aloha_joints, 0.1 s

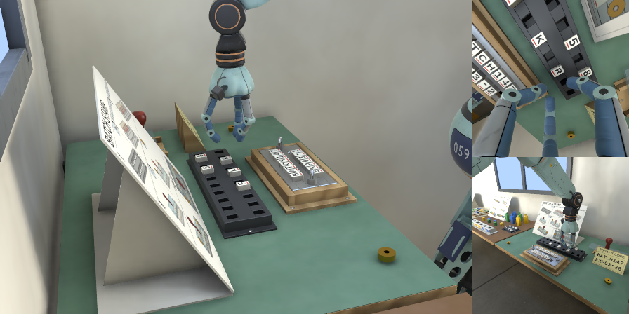R joints 16 42 81 3 50 47, 551 -162 903, 0 1 -100, 43 -90 0, 30, tips 0 -15 147, 33 19 147, -14 8 147. Torso joints 283. Base. Camera 880 904 1307, -27 -88 -38, -95 32 -5
[0.282, 0.730, 1.412, 0.057, 0.875, 0.812, 0.21, 0.000, -0.015, 0.147, 0.033, 0.019, 0.147, -0.014, 0.008, 0.147, 0.283, 0.000, 0.000, 0.000]

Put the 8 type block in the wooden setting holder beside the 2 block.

[0.288, 0.852, 1.177, 0.046, 0.980, 0.800, 0.21, 0.000, -0.015, 0.147, 0.033, 0.019, 0.147, -0.014, 0.008, 0.147, 0.283, 0.000, 0.000, 0.000]
